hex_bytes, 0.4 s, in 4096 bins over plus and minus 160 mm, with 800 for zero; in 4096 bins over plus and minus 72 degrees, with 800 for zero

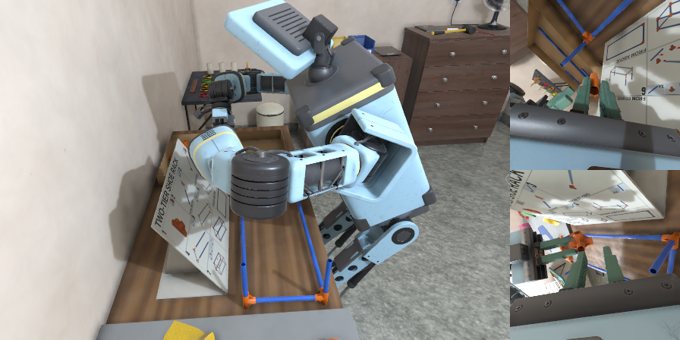R -129 540 945, 1 71 -71, -1 71 71, 26. L -125 554 852, -1 75 66, -78 41 -48, 15. Base. Camera 770, -2 55 83, 100 3 0

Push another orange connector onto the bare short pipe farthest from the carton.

8007FC743800800800C27AA39B748D7A29D9A73FFD800800800
